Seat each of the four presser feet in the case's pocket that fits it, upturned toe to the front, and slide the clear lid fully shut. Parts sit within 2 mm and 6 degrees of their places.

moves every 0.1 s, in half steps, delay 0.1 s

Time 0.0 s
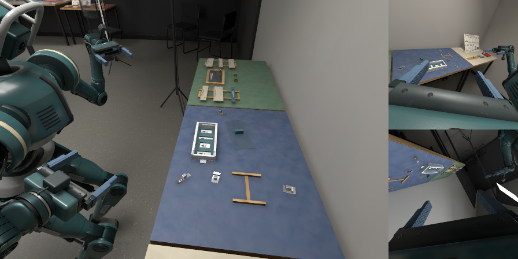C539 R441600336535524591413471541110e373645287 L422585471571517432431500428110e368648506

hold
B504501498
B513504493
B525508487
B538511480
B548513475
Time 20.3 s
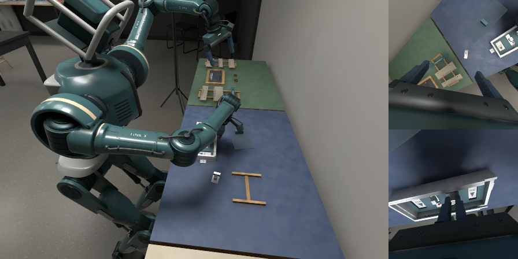C539 R515657422461592506487501401011e495605357 L534590492533594507422531445110e451540526

R500508500
R500506500
R500504500
hold
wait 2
R500502500500500500513
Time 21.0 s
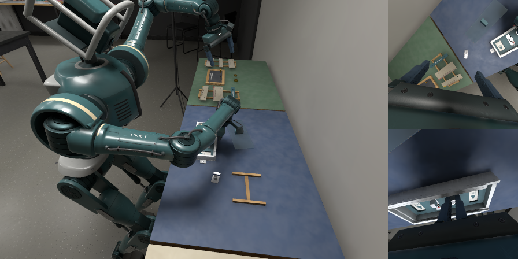C539 R515659422461592506487501401011e494606357 L534590492533594507422531445110e451540526

R500500500
hold
hold
hold
R500488500 L500512500498500500460
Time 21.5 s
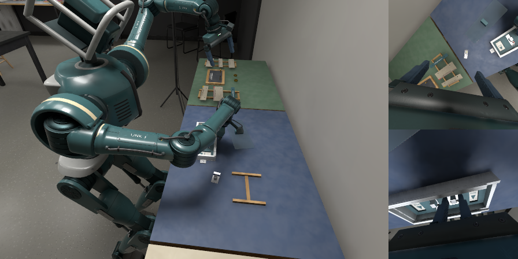C539 R515659422461592506487501401024e494606357 L534590492533594507422531445110e451540526

R500474500 L500526500496498500460
R500450498498502500500 L500550502490496501460
R501432488498504498500 L498572504486494504460
R500438454495508491500 L498594504483494506460
R500456413490514483500 L500606502479492507460
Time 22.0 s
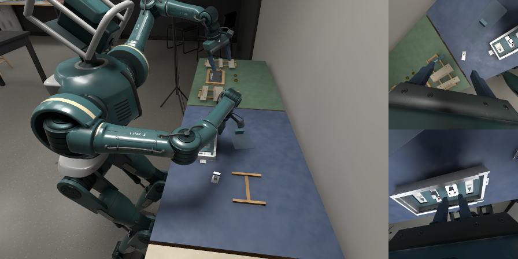C539 R515649421462592506486500401024e495601356 L534600493532595502423527441082e452544529

R501472389489520479500 L500614502477490507460
R500482383489522477500 L498616502476490505460
R500486381489522475500 L498614502477490507500
R500488381489522477500 L500610502479492507500
R502486379491524477500 L500600504483494506500
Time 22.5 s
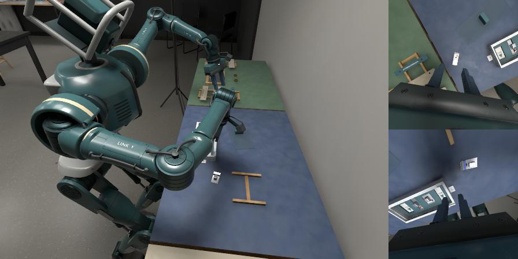C539 R515641394482598501469495405024e490595328 L534630493526595485428509431037e456558537

R502486379491524477500 L500584502488496503500
R500486381493522475500 L500556500494496501500
R500486381493522475500 L500532500498498500500
R500484381495522474500 L500514500
R500484383497522474500
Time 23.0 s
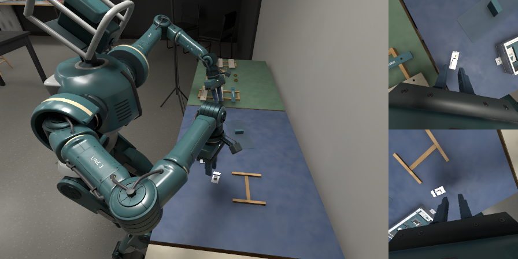C539 R515638362504600496448498414024e473592302 L534649494524594477431500428024e461566538

R500484383497522474500 L500500500
R500484385497522476500
R500486397499520478500
R500488413500516482500
R501492439498510486500
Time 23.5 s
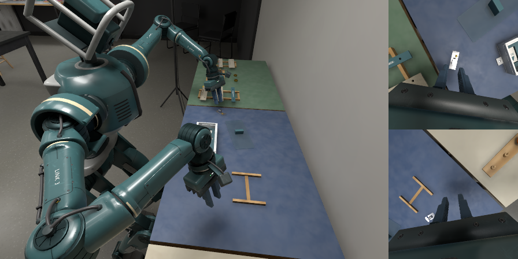C539 R515633331526596490433511426024e448591285 L534650494524594477431500428024e461566538

R502494464499506492500
R500498484500504496500
R499500494
R500500498500500500500
R500500500
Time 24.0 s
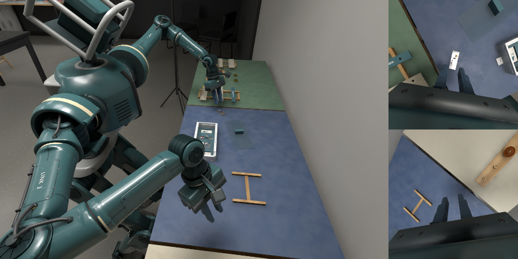C539 R515632322532594488430515430024e440591282 L534650494524594477431500428024e461566538

L500502500
L502510498
L503522494500502500500
L507536489
L508546487
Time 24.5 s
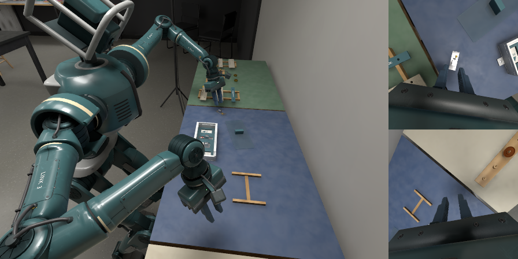C539 R515632322532594488430515430024e440591282 L534652493524594477430500428024e463566537

L509540489
L507526493
L503512496
hold
L500500500
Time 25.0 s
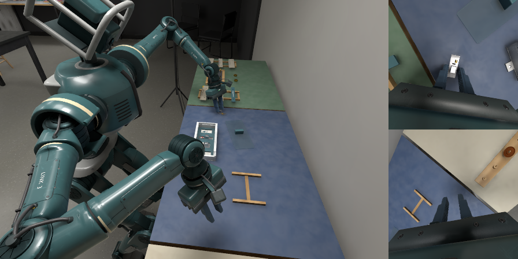C539 R515632322532594488430515430024e440591282 L536661491524594477430500428024e469567534

hold
hold
hold
L500500500500500500476
hold
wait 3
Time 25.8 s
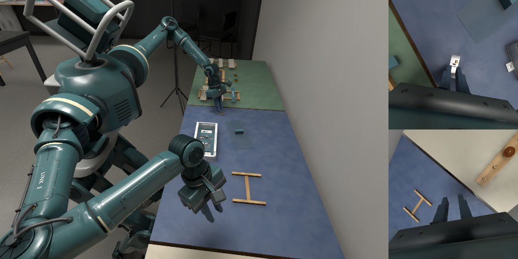C539 R515632322532594488430515430024e440591282 L536661491524594477430500428012e469567534

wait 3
L500490500
L500478500
L500456500
L500438500
L500430500
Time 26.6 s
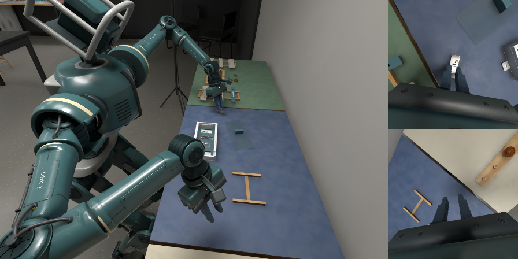C539 R515632322532594488430515430024e440591282 L536656491524594477430500429011e467566535

L498434502
L500450500
L500468500
L500486500
L500496500
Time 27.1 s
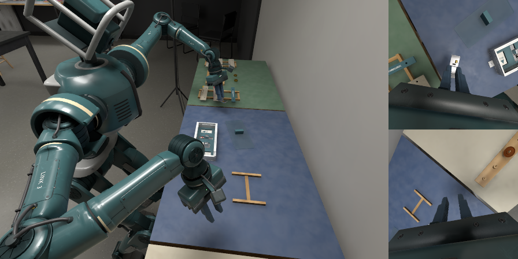C539 R515632322532594488430515430024e440591282 L536641491524594476430500429011e461562536

hold
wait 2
L500500502
L499498508
L496496515
L494496521500498500500
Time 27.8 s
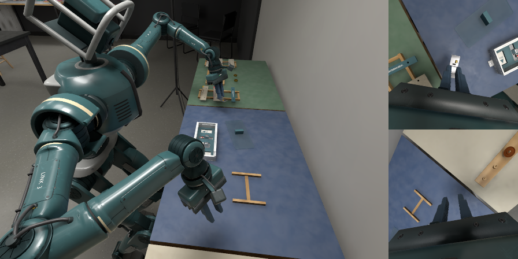C539 R515632322532594488430515430024e440591282 L536640492524594476430500429011e461562537

L491496527
L490496531500498500500
L486496534500498500500
L484498534
L482502532e470520516
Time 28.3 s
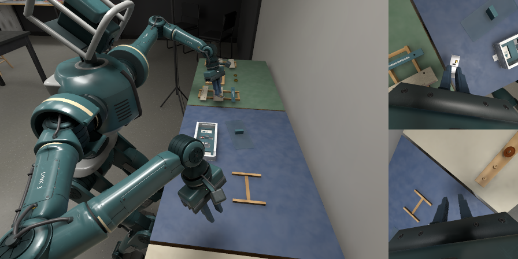C539 R515632322532594488430515430024e440591282 L533639499524594476431500428011e454567541

L479506529500502500500e471522514
L478510521500504500500e472534516
L475516511500510502500e476556517
L480518500502512502500e484576516
L485516492500512500500e488588514
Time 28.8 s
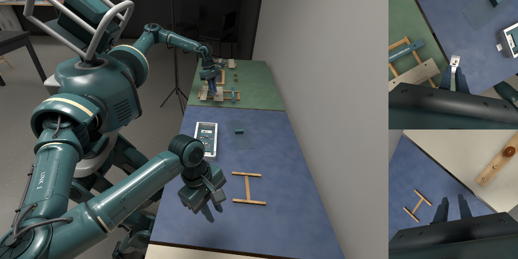C539 R515632322532594488430515430024e440591282 L527642504523594475427499432011e447576545

L491510489500510500500e497574506
L494510483500512500500e504552502
L493512477500514500500e510542497
L496512464500520500500e514540496
L496514454500524500500e525544491
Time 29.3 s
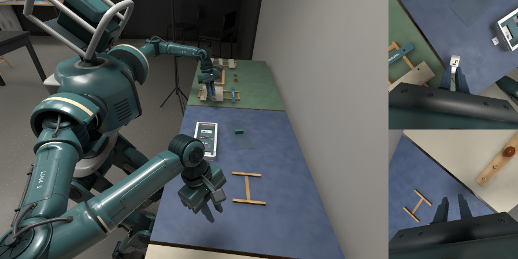C539 R515632322532594488430515430024e440591282 L525646499520594472419499441011e446594547

L499508446500530500500e533542488
L499506438500534500500e540544483
L502498431500536500500e550540478
L501494427500538500500e557532473
L503488425500540500500e561522470
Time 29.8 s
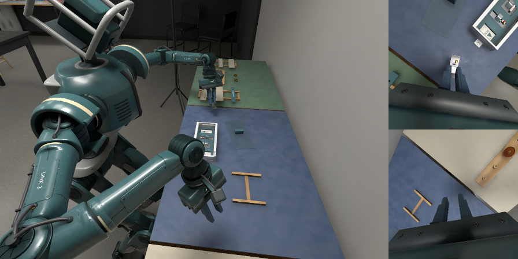C539 R515632322532594488430515430024e440591282 L525647483511594468405500468011e456605543

L501484425498542500500e561516469
L501480427498542500500e562512464
L500478432500540500500e560502465
L498476436500540500500e556496465
L497474442500538500500e552490465
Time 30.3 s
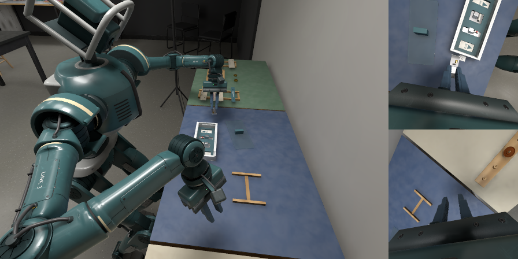C539 R515632322532594488430515430024e440591282 L525642464498594467400500506011e472609534

L496474448498536500500e547486468
L497474456498532500500e541482471
L496476464500528500500e533488474
L497478472500522500500e527486477
L497484478500518500500e520488483
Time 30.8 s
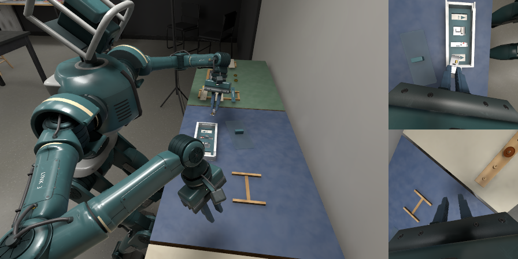C539 R515632322532594488430515430024e440591282 L524635452488594469407500536011e484606526

L498490484500512500500e515490488
L499494492500506500500
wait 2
L500500500
hold
L500500498500502500500
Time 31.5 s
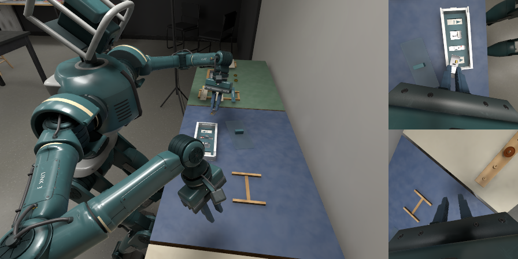C539 R515632322532594488430515430024e440591282 L524633449486594470410500543011e487604523

L497502490500508500500
L494506481500516500500
L490512465500532500500
L486516447500546500500
L482520434500560500500
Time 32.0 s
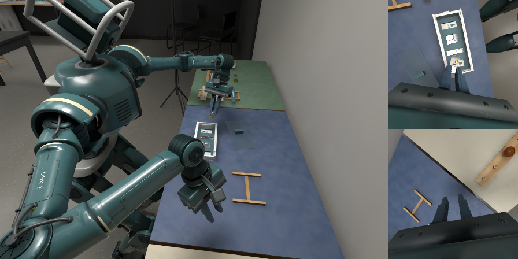C539 R515632322532594488430515430024e440591282 L522635443480594473419500558011e490605519

L479524424500568500500
L478526420500572500500e547490420
L478526420500572500500e545472418
L480524422500572498500e540474411
L481526424498570498500e532478412
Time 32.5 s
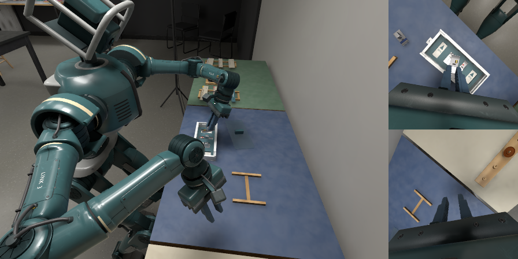C539 R515632322532594488430515430024e440591282 L516641423468594490470499595011e502604499

L484532433498560500500e523480421
L488538449500548500500
L492536471500528498500
L497530490
L500516500
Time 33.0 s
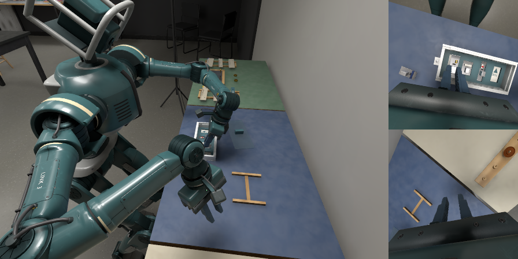C539 R515632322532594488430515430024e440591282 L513650410467594504512500599011e508602480

hold
hold
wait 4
L500510500500502502500
L500518498502502502500
L500528496
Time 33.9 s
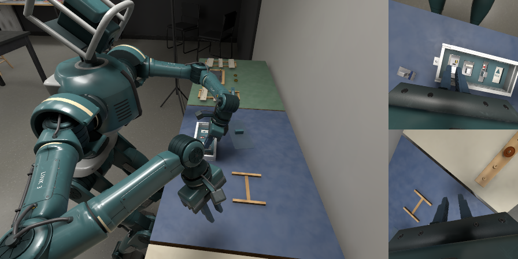C539 R515632322532594488430515430024e440591282 L513652410467594504512500599011e507603480

L499530494
L500526496500502500500
L500518498
L500512500
L500510502
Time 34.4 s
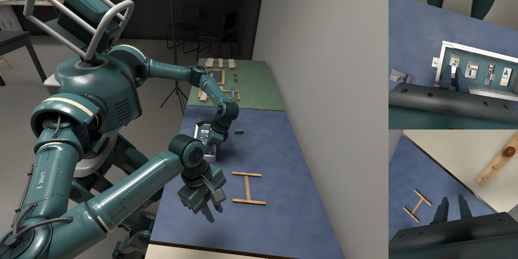C539 R515632322532594488430515430024e440591282 L513658409466594505513499599011e507606478

hold
hold
hold
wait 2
L500504500502500500513
L500502500
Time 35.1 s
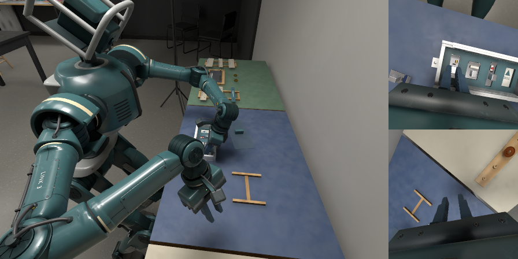C539 R515632322532594488430515430024e440591282 L513659409466594505513500599011e507606478

hold
hold
hold
hold
L500488500
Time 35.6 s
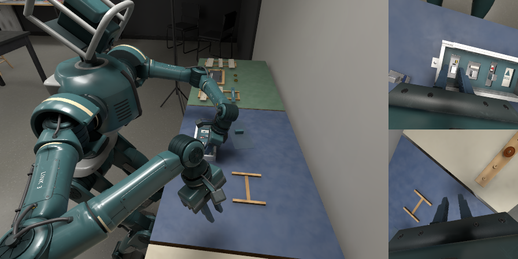C539 R515632322532594488430515430024e440591282 L513659409466594506513499599024e507606478

L500472500
L502448498500496500500
L503434494500488498500
L507442477501468494500
L511464460501446492500
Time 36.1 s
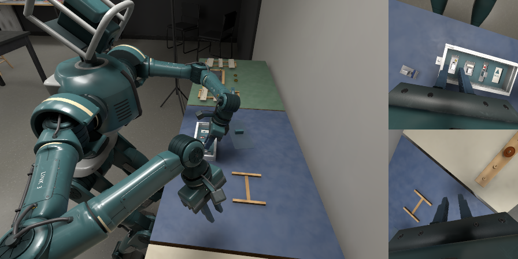C539 R515632322532594488430515430024e440591282 L514648408468595503507499600024e508602478

L514484452501436492500
L516496452501434492500
L514502452499432494500
L514502452496432497500
L515502454494432499500
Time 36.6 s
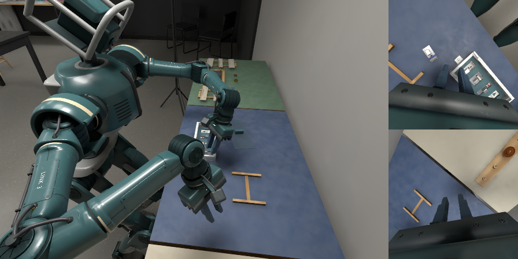C539 R515632322532594488430515430024e440591282 L517645395477596487449499586024e508599475

L517502454494432501500
L514502452492434503500
L514502452491436505500
L513510458491442507500
L512520466491452507500
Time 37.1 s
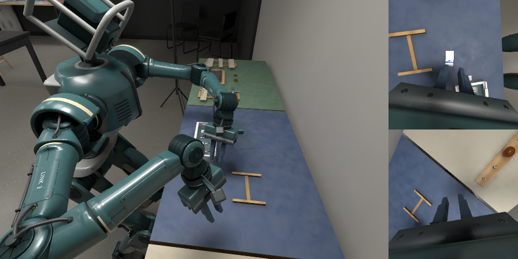C539 R515632322532594488430515430024e440591282 L521646383488595470409502542024e508601472

L506526481495470505500
L503526494
L500516498
hold
L500500500
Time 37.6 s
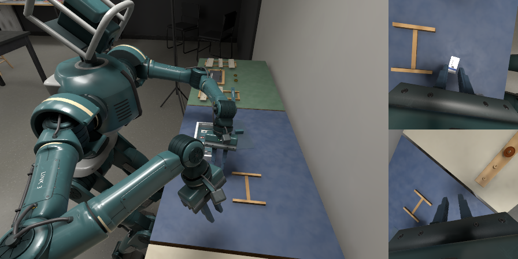C539 R515632322532594488430515430024e440591282 L522651379491593465403500525024e508605471

hold
hold
L498510498500504500500
L495520495500510500500
L493532489500512500500
L492538485500512500500
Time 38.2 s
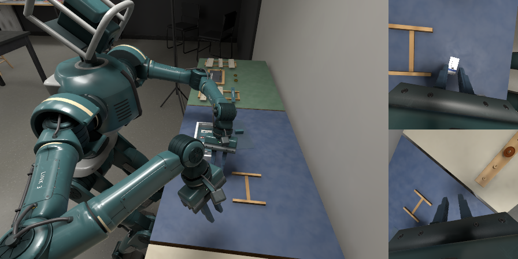C539 R515632322532594488430515430024e440591282 L522654378490593466404500529024e507606471

L494534487
L497524492
L500512498
hold
hold
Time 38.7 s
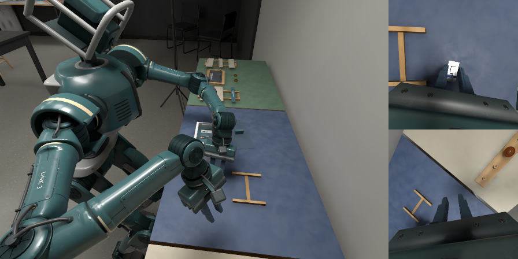C539 R515632322532594488430515430024e440591282 L521660376488593466406500533024e507609468

hold
hold
L500500500500500500476
hold
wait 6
L500488500
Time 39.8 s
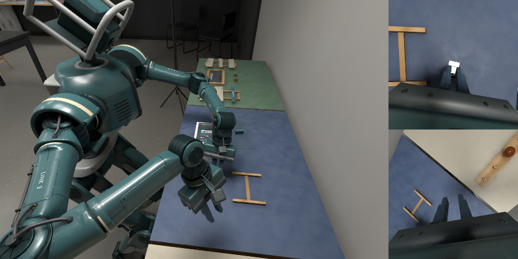C539 R515632322532594488430515430024e440591282 L521660376488593466406500533011e507609468

L500472500
L500448504500496500500
L500432514500488500500
L499440544500466500500
L497464575500444500500
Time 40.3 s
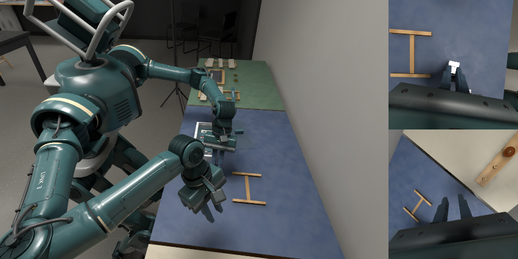C539 R515632322532594488430515430024e440591282 L521649378491593466404500526011e508605470

L497484593500432502500
L495494595500430502500
L495498595500430502500
L495500595500430502500
L496500597500428502500
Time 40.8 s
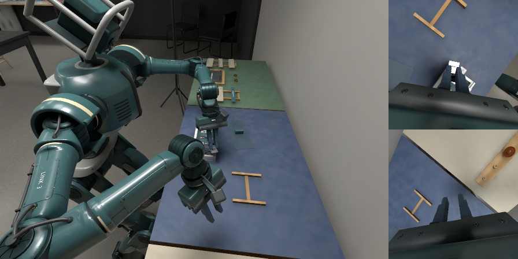C539 R515632322532594489430515430024e440591282 L520645403513593466406500465011e504602494

L496500597500428502500
L496500599502428502500
L496498599502428500500e465490563
L496498599500428500500e463490557
L494500597500432502500e462490551
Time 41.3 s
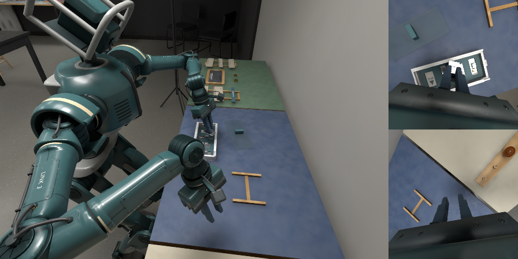C539 R515632322532594488430515430024e440591282 L519645429531593481448500415011e495601513

L494512585502440502500
L496522567502452500500
L496528537500474500500
L497526512
L500516500
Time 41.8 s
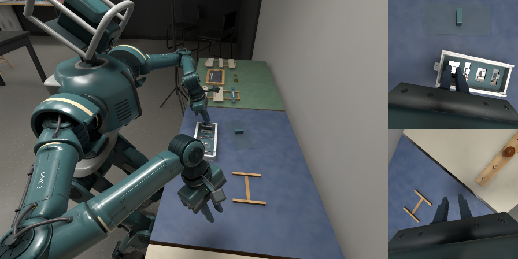C539 R515632322532594488430515430024e440591282 L518649446536593495486500401011e487601524

hold
hold
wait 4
L500510502500498500500
L500520502
L500530502500498502500
